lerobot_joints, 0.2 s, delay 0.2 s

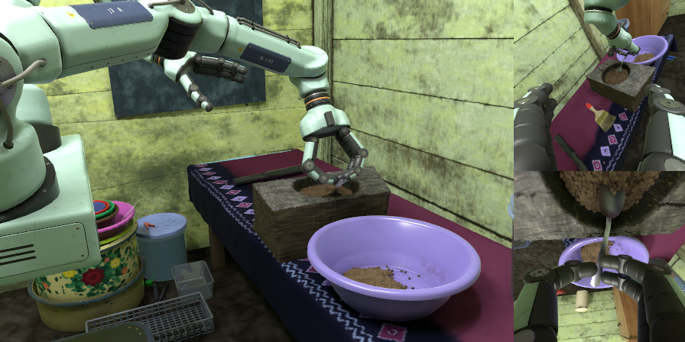R joints -46 94 -64 47 -2 89 2, 702 -17 190, 2 -48 -88, 98 -15 11, 3, tips 0 -14 159, 15 9 159, -15 13 161. L joints 35 18 -4 126 65 56 -100, 559 338 376, 67 -58 -46, -74 -58 -34, 152, tips 0 92 177, 15 -91 178, -15 -91 178. Torso joints 334. Camera 186 -807 519, 35 88 -30, 92 -38 -4
{"right_j1.pos": -45.5, "right_j2.pos": 94.2, "right_j3.pos": -63.6, "right_j4.pos": 47.2, "right_j5.pos": -2.4, "right_j6.pos": 88.8, "right_j7.pos": 1.9, "right_grip.pos": 2, "right_thumb_x.pos": 0.0, "right_thumb_y.pos": -14.3, "right_thumb_z.pos": 158.7, "right_index_x.pos": 15.2, "right_index_y.pos": 8.6, "right_index_z.pos": 158.6, "right_middle_x.pos": -15.2, "right_middle_y.pos": 13.0, "right_middle_z.pos": 160.9, "left_j1.pos": 35.3, "left_j2.pos": 18.2, "left_j3.pos": -4.2, "left_j4.pos": 125.9, "left_j5.pos": 64.5, "left_j6.pos": 56.5, "left_j7.pos": -99.8, "left_grip.pos": 100, "left_thumb_x.pos": 0.0, "left_thumb_y.pos": 92.1, "left_thumb_z.pos": 176.5, "left_index_x.pos": 15.2, "left_index_y.pos": -90.7, "left_index_z.pos": 178.0, "left_middle_x.pos": -15.2, "left_middle_y.pos": -90.7, "left_middle_z.pos": 178.0, "t1.pos": 334.2}

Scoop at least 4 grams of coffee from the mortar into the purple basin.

{"right_j1.pos": -44.9, "right_j2.pos": 94.2, "right_j3.pos": -62.1, "right_j4.pos": 46.8, "right_j5.pos": 0.2, "right_j6.pos": 86.0, "right_j7.pos": 3.5, "right_grip.pos": 0, "right_thumb_x.pos": 0.0, "right_thumb_y.pos": -10.7, "right_thumb_z.pos": 156.7, "right_index_x.pos": 15.2, "right_index_y.pos": 7.6, "right_index_z.pos": 157.6, "right_middle_x.pos": -15.2, "right_middle_y.pos": 6.9, "right_middle_z.pos": 157.9, "left_j1.pos": 35.3, "left_j2.pos": 18.2, "left_j3.pos": -4.2, "left_j4.pos": 125.9, "left_j5.pos": 64.5, "left_j6.pos": 56.5, "left_j7.pos": -99.9, "left_grip.pos": 100, "left_thumb_x.pos": 0.0, "left_thumb_y.pos": 92.1, "left_thumb_z.pos": 176.5, "left_index_x.pos": 15.2, "left_index_y.pos": -90.7, "left_index_z.pos": 178.0, "left_middle_x.pos": -15.2, "left_middle_y.pos": -90.7, "left_middle_z.pos": 178.0, "t1.pos": 334.2}
